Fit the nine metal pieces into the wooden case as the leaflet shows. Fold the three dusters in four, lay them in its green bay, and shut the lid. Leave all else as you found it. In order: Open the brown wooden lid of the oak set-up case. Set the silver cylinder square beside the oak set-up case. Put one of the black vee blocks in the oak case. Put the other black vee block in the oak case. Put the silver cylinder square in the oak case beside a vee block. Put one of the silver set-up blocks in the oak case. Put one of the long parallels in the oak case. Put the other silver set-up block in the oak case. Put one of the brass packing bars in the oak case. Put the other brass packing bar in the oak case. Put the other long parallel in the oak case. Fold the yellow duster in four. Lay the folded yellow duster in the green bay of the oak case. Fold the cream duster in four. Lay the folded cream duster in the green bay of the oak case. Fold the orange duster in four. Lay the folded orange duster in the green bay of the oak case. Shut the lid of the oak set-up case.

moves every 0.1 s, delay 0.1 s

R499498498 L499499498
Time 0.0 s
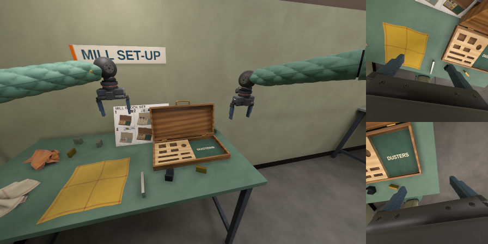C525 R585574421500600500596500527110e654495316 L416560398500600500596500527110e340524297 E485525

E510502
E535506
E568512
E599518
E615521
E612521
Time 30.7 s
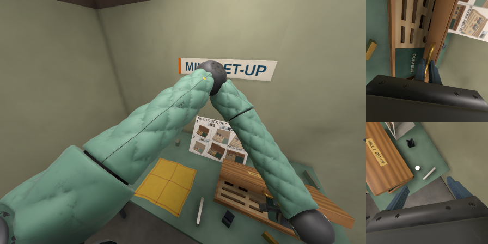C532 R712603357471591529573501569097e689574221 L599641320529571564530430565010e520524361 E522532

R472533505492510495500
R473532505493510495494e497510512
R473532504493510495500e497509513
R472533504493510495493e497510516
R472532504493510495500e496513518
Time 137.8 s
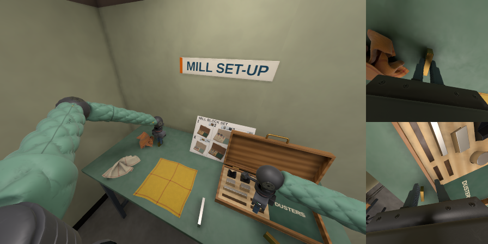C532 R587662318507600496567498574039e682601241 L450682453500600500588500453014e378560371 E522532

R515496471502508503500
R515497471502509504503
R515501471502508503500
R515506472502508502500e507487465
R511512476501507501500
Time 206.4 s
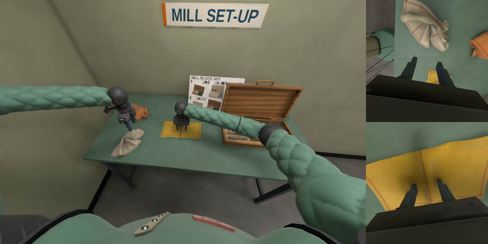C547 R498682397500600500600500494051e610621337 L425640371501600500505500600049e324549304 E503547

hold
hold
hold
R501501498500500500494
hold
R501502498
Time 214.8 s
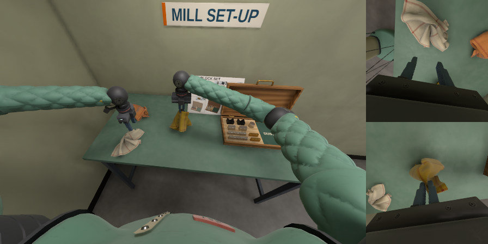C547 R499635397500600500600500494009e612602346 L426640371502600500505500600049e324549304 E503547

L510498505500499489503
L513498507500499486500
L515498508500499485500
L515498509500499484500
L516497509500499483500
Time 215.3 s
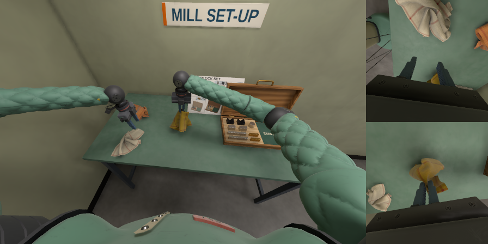C547 R499635397500600500600500494009e612602346 L431640374521598500504499600052e322551301 E503547

L516497508500499483500
L515496509500499483503e501506502
L515496509500499482500
L515496510500499482500
L515496509500499483500
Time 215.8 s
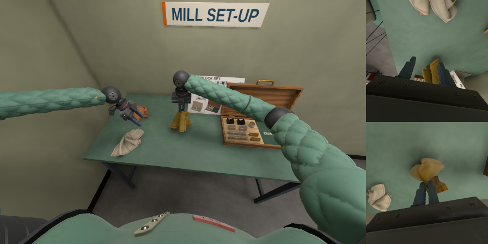C547 R499634397500600500600500494009e613601346 L438638380549587500502499600055e321554298 E503547

L515496509500499483500
L515495509500499483500
L515495509500499483503
L514495509500499483500
L514495509500498483504
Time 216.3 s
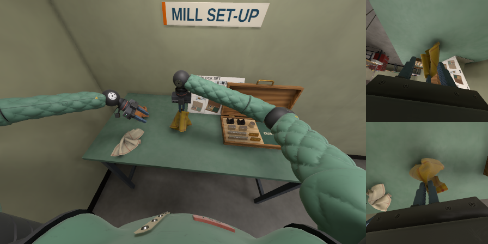C547 R499634397500600500600500494009e613601346 L446637385573568501500499600055e321561298 E503547

L514495509500498483500
L513495509500499484500
L512495508500499485500
L510495507500499487500
L508496504500499490500e507515507
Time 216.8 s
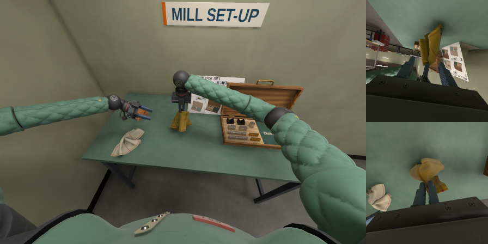C547 R499634397500600500600500494009e613601346 L452635390590544502497500600059e322571298 E503547

L506497502500499493500
L503497501
hold
L501498499
hold
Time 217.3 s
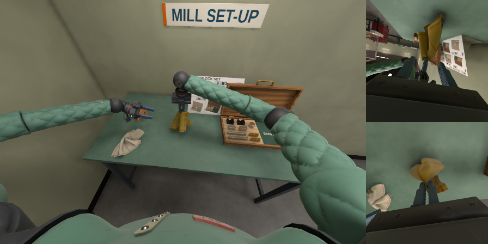C547 R499635397500600500600500494009e613602346 L454635392594535503496500600059e323576299 E503547

hold
hold
L502498498
hold
hold
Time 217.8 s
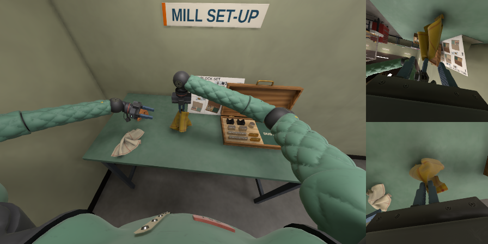C547 R499635397500600500600500494009e613602346 L454635392594535503496500600059e323576299 E503547

hold
hold
hold
hold
R501494498e497494504
R501489498e500486506
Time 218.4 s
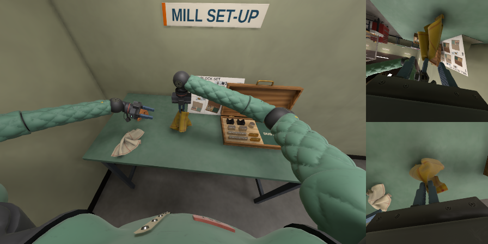C547 R499635397500600499600500494009e613602346 L454635392594535503496500600059e323576299 E503547

R502482497e501477509
R501478496e499480508
R501471496e499477508
R501467496500499500500e500467510
R502465496e501468509
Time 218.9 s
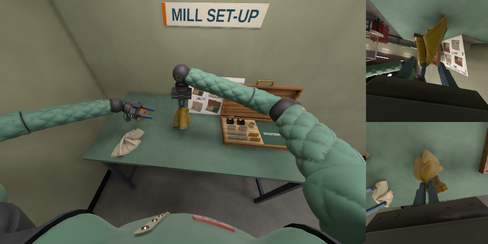C547 R499624396500600500600500494009e615592349 L454635392594535503496500600059e323576299 E503547

R501465495e498474508
R501467495e500469507
R501466495e500465507
R502464496e497473506
R502466495e495481505
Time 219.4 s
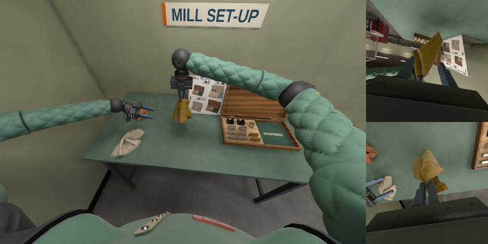C547 R499607394500600500600500495009e617573352 L454635392594535503496500600059e323576299 E503547

R502465496e497468505
R501465495e499464504
R501465495e498471503
R501467495e495482503
R502469496e497476502 Le504503506
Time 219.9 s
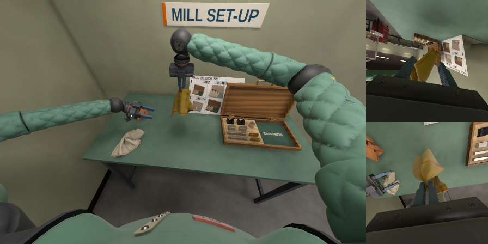C547 R499590392500600500600500495009e618558354 L454635392594535503496500600059e323576299 E503547

R502474496e497469501
R502480497e497479501
R501486497e495492502
R501492498 L501498499
hold
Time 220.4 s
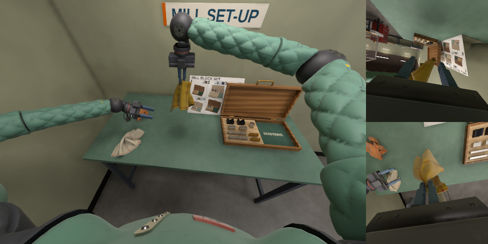C547 R499580391500600500600500495009e618546354 L454635392594535503496500600059e323576299 E503547

hold
hold
hold
R501498498501500500500
hold
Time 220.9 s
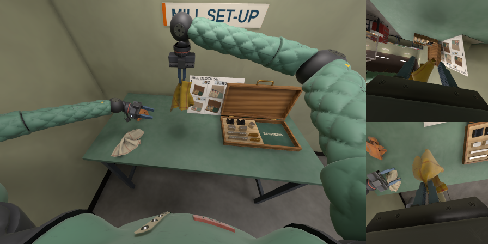C547 R499580391500600500600500495009e618546353 L454635392594535503496500600059e323576299 E503547

hold
hold
hold
hold
hold
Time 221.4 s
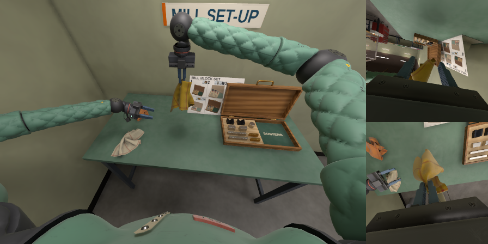C547 R499580391500600500600500495009e618546353 L454635392594535503496500600059e323576299 E503547

hold
hold
hold
hold
hold
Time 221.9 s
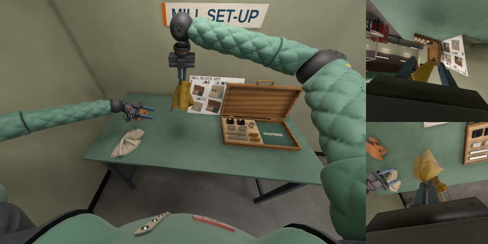C547 R499580391500600500600500495009e618546353 L454635392594535503496500600059e323576299 E503547

hold
hold
hold
hold
hold
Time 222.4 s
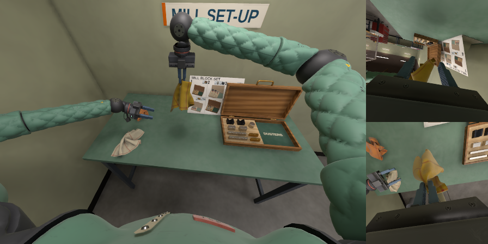C547 R499580391500600500600500495009e618546353 L454635392594535503496500600059e323576299 E503547

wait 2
L503499498501498499500
L504499497501496498500
L505499495502493497500
L506499494502490497500
L508499492503487495500
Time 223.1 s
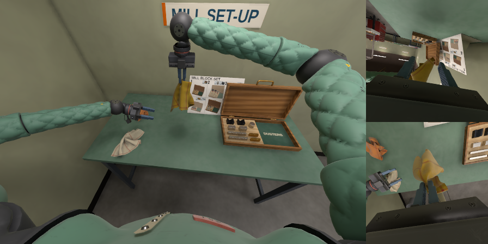C547 R499580391500600500600500495009e618546353 L455636391594532509491499600059e322577297 E503547

L509500492503486494500
L509500492503485494500
L508499492503485494500
L507500492503486495500
L506500493502489496500e502525488
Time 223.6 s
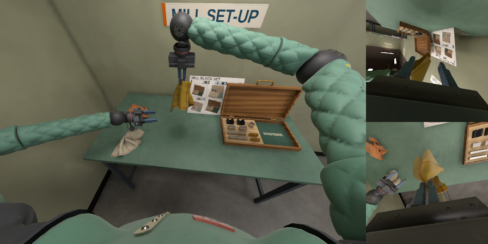C547 R499580391500600500600500495009e618546354 L459636388592522533467496594059e320584288 E503547

L506500494502490496500e504527489
L506499495502491496500e505531487
L505500494502491497500e507535484
L506499494502491497500
L505499494502492497500
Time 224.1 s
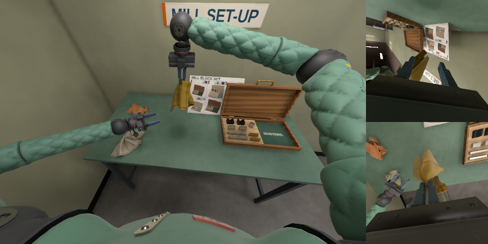C547 R499580392500600500600500495009e618546354 L461636385585515550450496587059e320598279 E503547

L505499494502491496500
L505499495502490496500
L506500494502489496500
L507499494503488495500
L508499495504486494500
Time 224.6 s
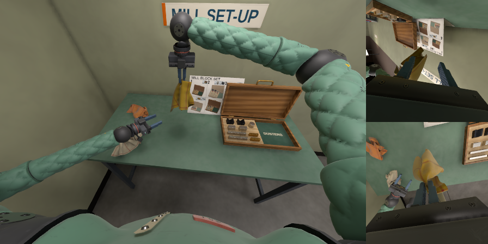C547 R499580392500600500600500495009e618546354 L464637383575508566434497575059e330626262 E503547

L509498496504485494500e544567465
L510498497505485494500e552567466
L512497499507485494500e562567466
L513497501509486495497
L515495503510486495500e577560471
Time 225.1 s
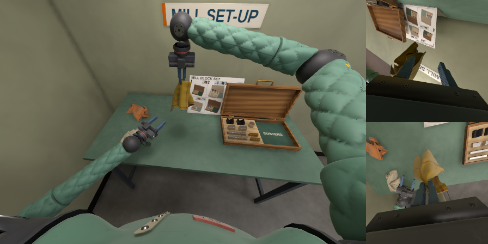C547 R499580392500600500600500495009e618546354 L467636382558496581419499558059e349652246 E503547

L515495505509487495500e580553476
L516495506509488495500e584547478
L514495506509488496500e587540479
L512494505508489497500e585532481
L511494505507490496500e586526483
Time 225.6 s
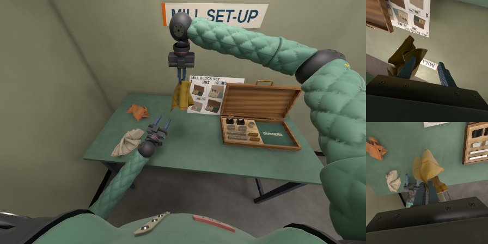C547 R499580392500600500600500495009e617546354 L474635385538478590408498538056e389678231 E503547

L509495505506492496497
L510494510506493497500
L512492517505494498495
L512490521503496499500
L508490522
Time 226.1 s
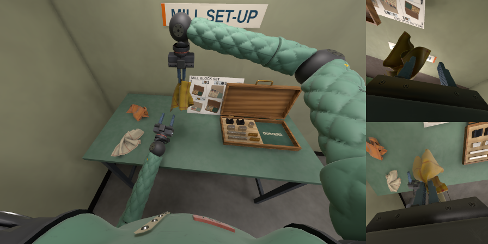C547 R499580392500600500600500495009e616546355 L479632391523466591403500525056e431687225 E503547

L504492518
L501493513
L500495506
hold
hold
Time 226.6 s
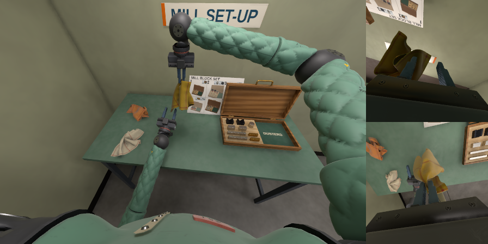C547 R499580392500600500600500495009e617546354 L482629399522465591403500523051e432688235 E503547

hold
hold
hold
L499499500
L498500500
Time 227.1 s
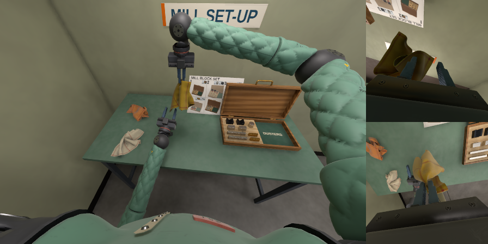C547 R499580392500600500600500495009e616546354 L482629399522466591403500523051e431688235 E503547

hold
hold
hold
hold
hold
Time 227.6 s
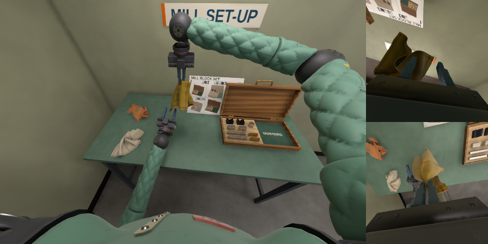C547 R499580392500600500600500495009e616546354 L481629399522466591403500523051e431688235 E503547

hold
hold
hold
hold
hold
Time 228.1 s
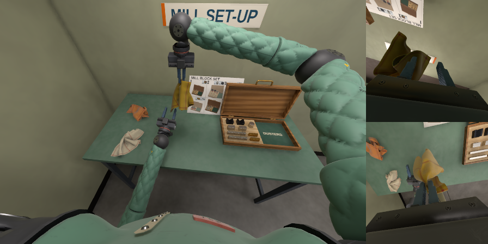C547 R499580392500600500600500495009e616546354 L481629399522466591403500523051e431688235 E503547

hold
hold
hold
hold
hold
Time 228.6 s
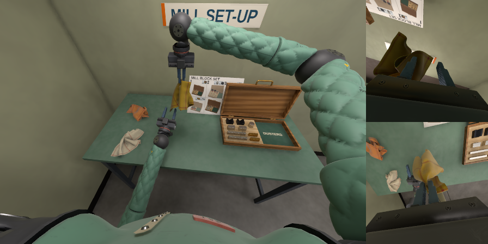C547 R499580392500600500600500495009e616546354 L481629399522466591403500523051e431688235 E503547

hold
hold
hold
hold
hold
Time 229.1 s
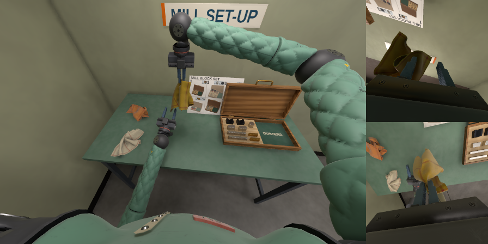C547 R499580392500600500600500495009e616546354 L481629399522466591403500523051e431688235 E503547

hold
hold
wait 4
L500498499500500500484
hold
hold
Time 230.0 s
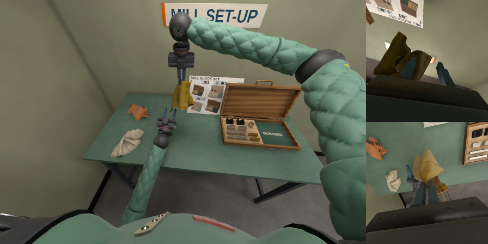C547 R499580392500600500600500495009e616546354 L481629399522466591403500523051e431688235 E503547

hold
L499499499500500500484
hold
hold
L500498498500500500481
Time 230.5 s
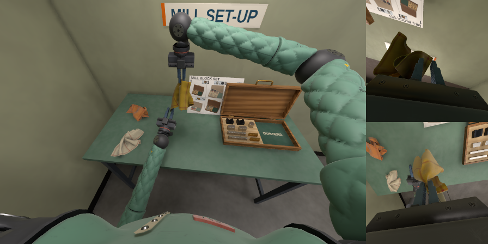C547 R499580392500600500600500495009e616546354 L481629400522466591403500523019e430688236 E503547

hold
hold
hold
hold
hold
